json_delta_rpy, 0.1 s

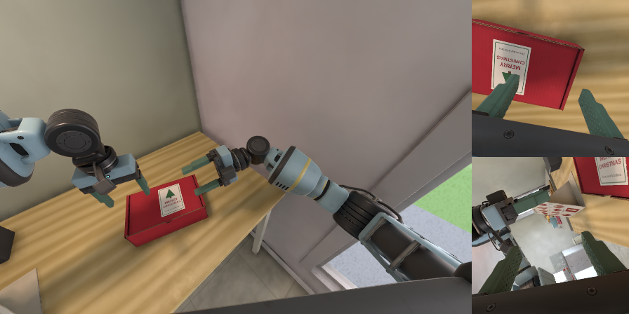R 453 82 226, -36 92 -16, -8 -20 -98, 80. L 439 260 201, 0 -1 -100, -33 94 -1, 80. Base. Camera 168 -8 574, 73 -7 -68, -10 -100 0

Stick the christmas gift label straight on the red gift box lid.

{"left": {"position": {"x": -0.5, "y": 1.6, "z": 1.7}}}
